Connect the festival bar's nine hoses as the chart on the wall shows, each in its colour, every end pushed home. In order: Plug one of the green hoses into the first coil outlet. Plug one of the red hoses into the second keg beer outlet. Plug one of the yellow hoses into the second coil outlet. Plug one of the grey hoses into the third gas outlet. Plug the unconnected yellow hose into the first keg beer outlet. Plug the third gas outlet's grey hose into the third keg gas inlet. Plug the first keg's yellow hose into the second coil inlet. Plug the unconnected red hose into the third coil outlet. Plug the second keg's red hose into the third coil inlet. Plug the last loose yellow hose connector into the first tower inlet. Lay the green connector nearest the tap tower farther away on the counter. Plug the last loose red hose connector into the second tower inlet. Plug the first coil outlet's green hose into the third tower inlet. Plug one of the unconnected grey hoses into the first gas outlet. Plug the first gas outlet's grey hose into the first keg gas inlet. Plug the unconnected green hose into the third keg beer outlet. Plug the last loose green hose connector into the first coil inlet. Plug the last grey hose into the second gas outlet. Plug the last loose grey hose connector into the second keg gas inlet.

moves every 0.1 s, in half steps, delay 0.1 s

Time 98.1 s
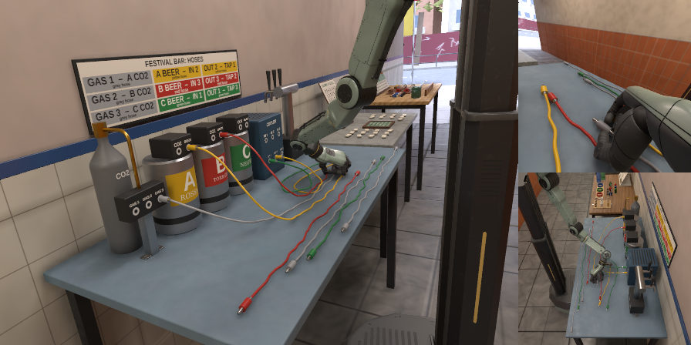C518 R571627615514589543599491485007t522537628i524575630m508552590r487548580e572533532

R503514500t500504500i500496501
hold
Ri500496501
Rt500498500i499500500
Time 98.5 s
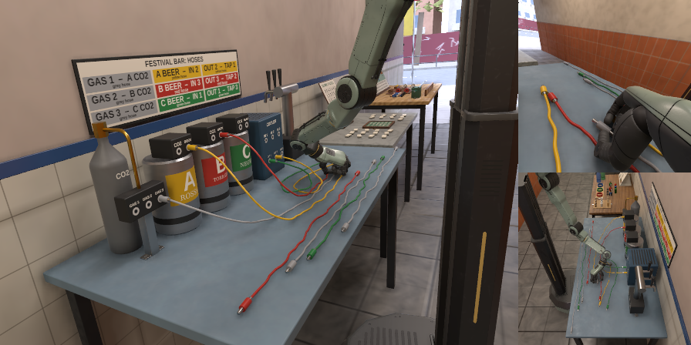C518 R572627615514589543599491485004t523540628i524573630m508552590r487548580e572533532

Rt500501499i500498499m500500499r500500499
R502514499t500503498i501496498m500499496r500500496
hold
Rt500503499m500500496r500500496
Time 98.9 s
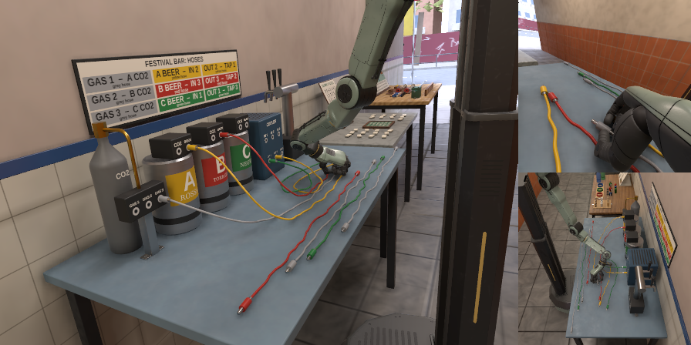C518 R572627615514589543599491485002t523540628i524572629m508552588r487548578e572533532

Rm500500496r500500497
Rm500500496r500500497
Ri500498500m500500496r500501497
Rt500503500m500500496r500501497
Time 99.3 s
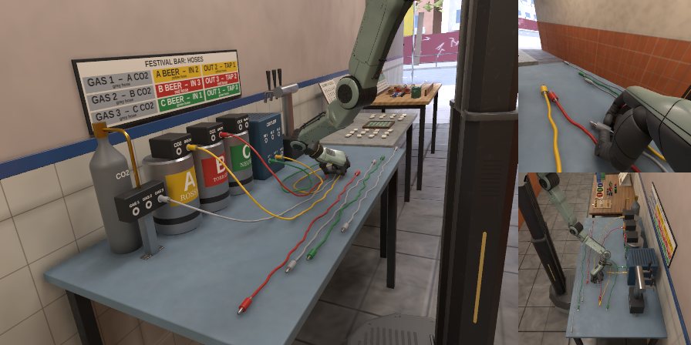C518 R571627615514589543599492486001t522541627i525570629m508552583r487548574e572533532

hold
Rm500500497r500501497
hold
Rt500504499i500497499m500501497r500501498
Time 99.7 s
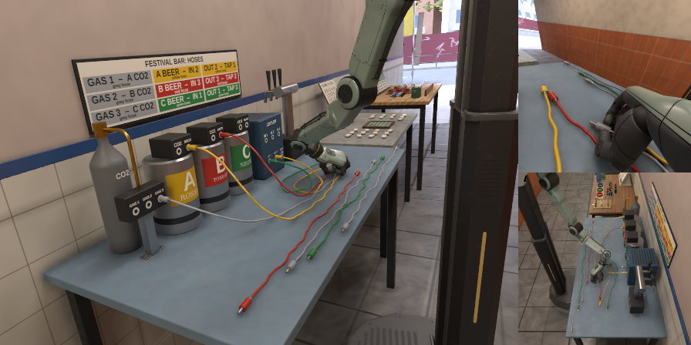C518 R571628615513589543599492486001t522541628i525570629m508552579r487550570e572534532

Rr500501498
hold
hold
R504502499
